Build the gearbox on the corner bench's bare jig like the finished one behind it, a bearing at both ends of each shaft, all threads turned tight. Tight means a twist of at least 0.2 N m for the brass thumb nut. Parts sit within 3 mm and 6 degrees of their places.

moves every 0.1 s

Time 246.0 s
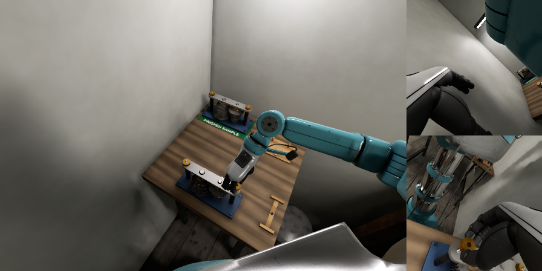C549 R524636318500600499421500439017t515529624i525562626m506560625e600579298 L405555234509584553480554418096t515512623i521394624m504394625e414593174 E484550

hold
hold
hold
R500502500
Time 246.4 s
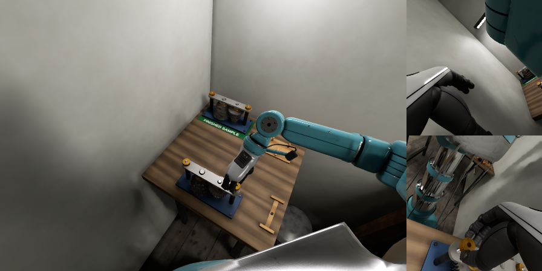C549 R524637318500600500421500439018t515528624i524562625m506560625e600579298 L405555234509584553479554418096t515512623i521394624m504394625e414593174 E484550

R500504501
R500505501
R500505501
R500505500
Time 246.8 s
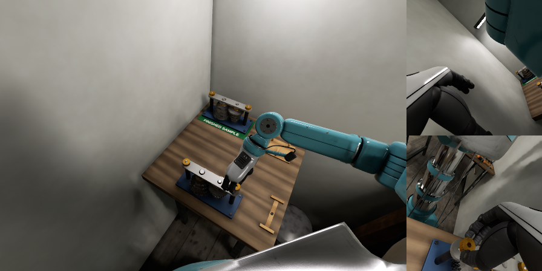C549 R525639319500600500421500439018t515528624i524562625m506560625e599579298 L405555234509584553479554418096t515512623i521394624m504394625e414593174 E484550

R500505500
R500505500
R500505500
R500505500
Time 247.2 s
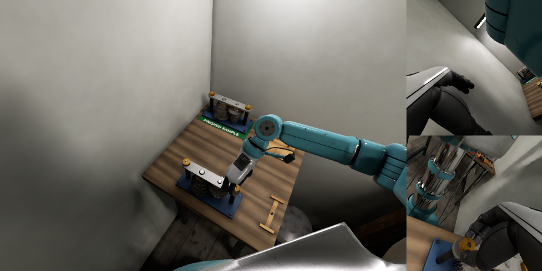C549 R524641319500600500421500439018t515529624i524562625m506560625e599580298 L405555234509584553479554418096t515512623i521394624m504394625e414593174 E484550

R500504500
R501502500
R501501500
Rt503515496i498491497
R500500500t503517495i498490497m499493497
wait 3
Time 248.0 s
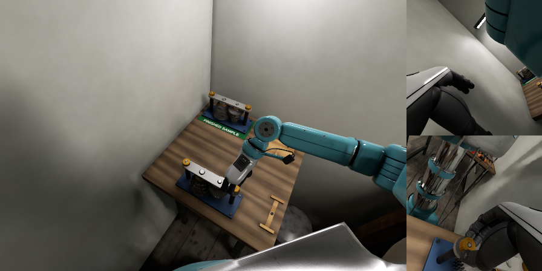C549 R524642319500600500421500439018t515529624i524563625m506561625e599581298 L405555234509584553479554418096t515512623i521394624m504394625e414593174 E484550

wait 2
R501501500t501509498i499495499m500497499
Rt499500500i500499500m500499500
R501502500t500499500i500501500m500501500
R500503500t500498500i500502500m500502500
R497503497t501498500i500502500m500502500
R494502493t501497500i500503500m500503500
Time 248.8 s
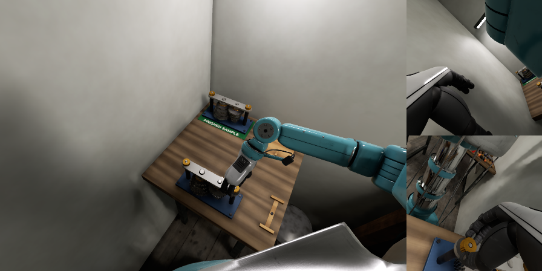C549 R524642318500600500421500439024t514524624i524565626m506563625e598581297 L405555234509584553479554418096t515512623i521394624m504394625e414593174 E484550

R495501489t501495500i500505500m500507500
R499501486m500507500
R498501485
R494500486t503505500m501502500
